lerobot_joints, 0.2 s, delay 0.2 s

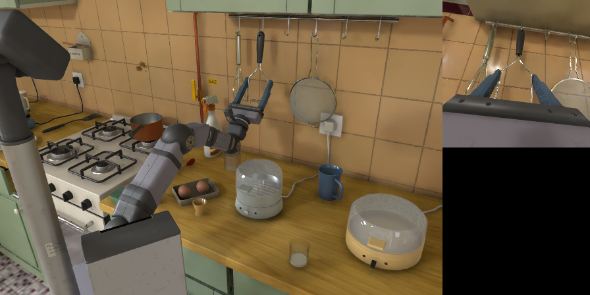R joints 58 48 74 0 -70 0, 452 -623 348, 42 -67 61, -84 -54 0, 88. Torso joints 706. Camera -719 68 734, 82 -37 -43, -43 -90 -4
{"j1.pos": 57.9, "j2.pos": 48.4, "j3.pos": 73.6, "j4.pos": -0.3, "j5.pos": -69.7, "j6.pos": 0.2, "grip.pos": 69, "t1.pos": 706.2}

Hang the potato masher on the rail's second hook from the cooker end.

{"j1.pos": 57.9, "j2.pos": 48.4, "j3.pos": 73.6, "j4.pos": -0.3, "j5.pos": -69.7, "j6.pos": 0.2, "grip.pos": 83, "t1.pos": 706.3}
